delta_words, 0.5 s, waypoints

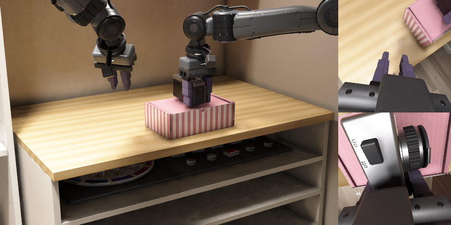R 73 433 1534, -1 100 3, 86 0 51, 53. L -129 352 1405, 8 84 54, 97 6 -24, 24. Base. Camera 527, 0 29 96, 100 1 0

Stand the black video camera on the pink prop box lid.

R left 1 down 5 away 1 open 19 L right 0
